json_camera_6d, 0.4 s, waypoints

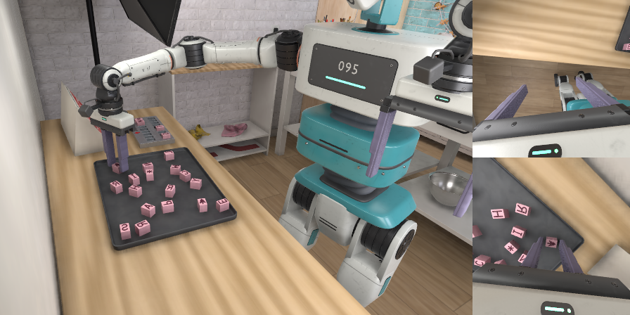R -351 20 972, -6 88 48, -85 -29 44, 42. L 286 47 529, -6 88 47, -68 -38 62, 128. Base. Camera 530, 6 -88 -48
{"right": {"position": [-0.351, 0.020, 0.972], "rotation": [-0.526, 0.380, -0.761, -0.849, -0.294, 0.440], "gripper": 0.042}, "left": {"position": [0.286, 0.047, 0.529], "rotation": [-0.728, 0.285, -0.623, -0.683, -0.383, 0.622], "gripper": 0.128}, "base": [0.000, 0.000, 0.000]}

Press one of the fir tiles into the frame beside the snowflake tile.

{"right": {"position": [-0.351, 0.020, 0.972], "rotation": [-0.529, 0.378, -0.760, -0.846, -0.296, 0.443], "gripper": 0.000}, "left": {"position": [0.287, 0.047, 0.529], "rotation": [-0.728, 0.282, -0.625, -0.683, -0.383, 0.622], "gripper": 0.128}, "base": [-0.001, 0.000, 0.000]}
